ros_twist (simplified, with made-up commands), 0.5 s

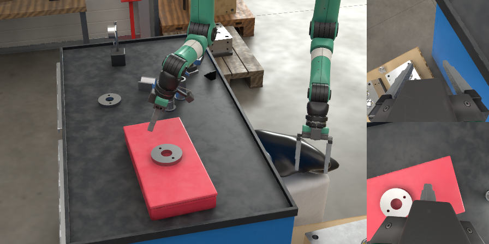R 247 -328 110, 4 -34 -94, -100 -10 0, 0. L 238 199 3, 48 0 -88, 0 -100 0, 80. Base. Camera 1633 74 1099, -81 -17 -56, -19 98 -2

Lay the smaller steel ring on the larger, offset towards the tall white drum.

right_twist: {linear: {x: -0.177, y: -0.150, z: 0.000}, angular: {x: -0.01, y: -0.01, z: -0.67}}
right_gripper: {position: 0.000}
left_twist: {linear: {x: 0.000, y: 0.000, z: 0.000}, angular: {x: 0.00, y: 0.00, z: 0.00}}
left_gripper: {position: 0.080}
cmd_vel: {linear: {x: 0.000, y: 0.000}, angular: {z: 0.000}}
